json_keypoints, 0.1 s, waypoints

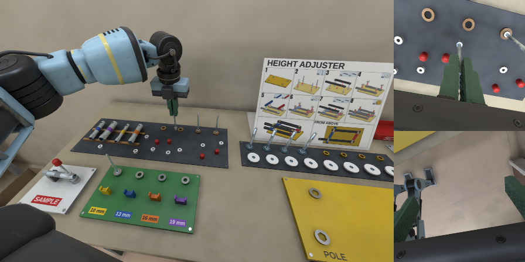R 323 -501 1097, 0 0 -100, 0 -100 0, 110. L 617 244 920, 1 0 -100, 19 -98 0, 4. Base. Head 18 43. Camera 217 25 1240, 70 23 -68, 31 -95 0
{"right": {"points": [322.7, -501.1, 1217.2, 322.9, -436.0, 1097.2, 322.6, -566.0, 1097.1]}, "left": {"points": [615.9, 243.8, 1039.8, 619.0, 232.1, 919.8, 614.5, 256.0, 919.8]}, "base": [0.0, 0.0, 0.000], "head": [0.318, 0.745]}

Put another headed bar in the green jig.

{"right": {"points": [322.2, -500.2, 1217.7, 322.4, -435.3, 1097.7, 322.2, -565.3, 1097.7]}, "left": {"points": [513.7, 260.4, 1043.8, 514.3, 249.3, 923.9, 510.5, 269.3, 923.8]}, "base": [0.3, -0.4, 0.000], "head": [0.316, 0.745]}
